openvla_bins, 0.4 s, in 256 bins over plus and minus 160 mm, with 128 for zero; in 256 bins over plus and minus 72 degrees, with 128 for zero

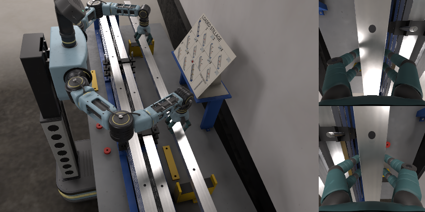R 85 106 1260, -8 67 74, 96 -15 24, 43, tips 19 -29 130, 19 30 131, -19 30 131, -19 -29 131. L -108 -424 1723, -8 67 74, -96 15 -24, 43, tips 19 30 130, 19 -30 131, -19 -30 131, -19 30 131. Base. Camera 1265, 8 -67 -74

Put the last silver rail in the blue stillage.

65 130 103 128 128 128 64 128 128 128 128 128 128 128 128 128 128 128 128 65 129 104 128 128 128 65 128 128 128 128 128 128 128 128 128 128 128 128 128 128 128
